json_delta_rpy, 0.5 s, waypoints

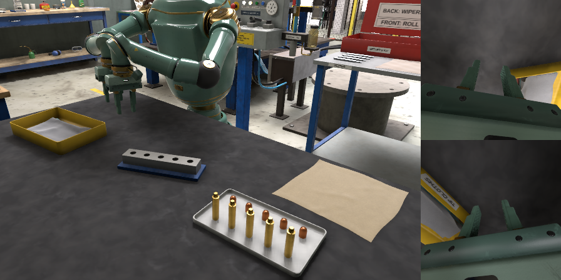R 510 28 101, 5 -1 -100, -97 22 -5, 40. L 548 171 101, 5 2 -100, 98 -21 4, 40. Base. Camera 1091 1106 486, -65 -63 -44, -70 72 0

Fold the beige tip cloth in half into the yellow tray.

{"right": {"position": {"x": -45.3, "y": 34.5, "z": 0.7}, "rotation": {"roll": 0.8, "pitch": 3.0, "yaw": -5.9}, "grip": 0.36}, "left": {"position": {"x": -28.3, "y": 33.0, "z": 1.1}, "rotation": {"roll": -1.0, "pitch": 2.9, "yaw": -6.5}, "grip": 0.36}, "base": {"forward": 0.0, "left": -0.1, "turn_left": 0.0}}
